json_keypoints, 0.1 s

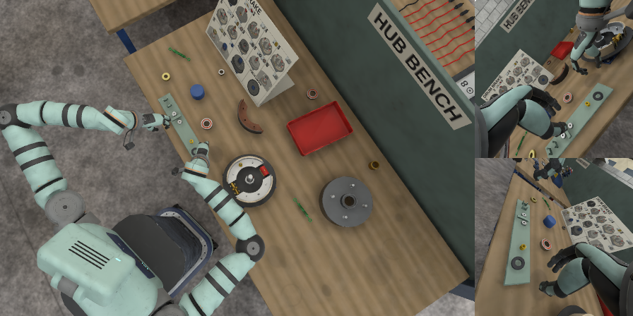R 507 100 98, 0 -1 -100, 83 56 -1, 27, tips 13 20 105, 20 59 105, 5 59 105. L 465 265 178, 1 -1 -100, -93 36 -1, 21, tips 13 -23 104, 21 -56 105, 5 -57 105. Base. Camera 429 -155 1235, 13 13 -98, 69 -72 0
{"right": {"points": [506.4, 101.8, 218.3, 487.2, 87.4, 98.4, 525.9, 113.5, 98.2], "thumb": [12.9, 19.8, 104.7], "index": [20.3, 59.0, 105.3], "middle": [5.3, 59.3, 105.1]}, "left": {"points": [463.6, 265.2, 297.6, 445.8, 272.0, 177.4, 484.4, 257.0, 177.9], "thumb": [12.5, -22.5, 104.4], "index": [20.6, -56.4, 105.1], "middle": [5.0, -56.6, 104.9]}, "base": [0.0, 0.0, 0.000]}

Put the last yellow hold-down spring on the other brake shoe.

{"right": {"points": [510.4, 148.4, 205.8, 491.3, 135.2, 85.8, 529.6, 161.7, 85.9], "thumb": [12.7, 20.3, 104.2], "index": [20.3, 59.5, 105.3]}, "left": {"points": [447.4, 308.7, 306.3, 428.3, 315.2, 186.2, 467.2, 300.6, 186.4], "thumb": [12.4, -22.4, 104.4], "index": [20.5, -56.1, 105.3], "middle": [4.9, -55.9, 104.9]}, "base": [0.0, -0.2, 0.000]}
